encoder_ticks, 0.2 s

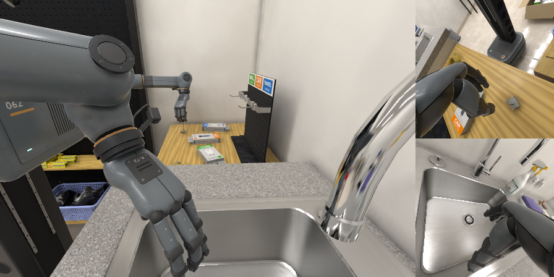R joints 111 89 -105 117 -107 75 -93, 521 -262 192, 0 0 -100, 82 -57 0, 96, tips 17 -13 122, 29 106 123, 6 107 125, -18 107 121. L joints -4 88 0 63 -68 99 44, 393 587 111, 16 16 -97, 27 94 20, 37, tips 17 -20 124, 26 -73 125, 6 -74 125, -15 -74 121. Torso joints 594. Base. Camera 593 -466 440, -5 92 -40, 100 5 0
3306,3062,859,3382,827,2901,991,96,17,-13,122,29,106,123,6,107,125,-18,107,121,1999,3051,2050,2770,1275,3179,2552,37,17,-20,124,26,-73,125,6,-74,125,-15,-74,121,594,0,0,2048

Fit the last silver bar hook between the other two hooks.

3303,3060,857,3382,823,2899,994,96,17,-13,122,29,106,124,6,107,125,-18,107,121,2063,3063,1984,2726,1218,3206,2547,38,17,-19,124,26,-73,125,6,-73,124,-15,-74,121,597,0,0,2048
